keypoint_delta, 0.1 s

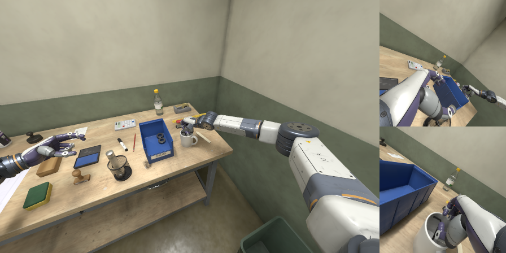R -31 492 602, -31 94 16, -54 -31 78, 8, tips 18 30 106, 18 63 108, 7 43 74, -10 42 64, -22 40 57. L -441 356 351, 95 21 23, 22 7 -97, 65, tips 15 -7 124, 23 -87 126, 6 -87 125, -10 -40 66, -22 -39 60. Camera 580, 0 60 80, 100 0 0

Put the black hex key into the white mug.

R500496500502502497497499504t500500500i501500500m500500500r500500501l500500501 L500500500501500496499500504t500500500i500500500m500500500r500500499l500500500
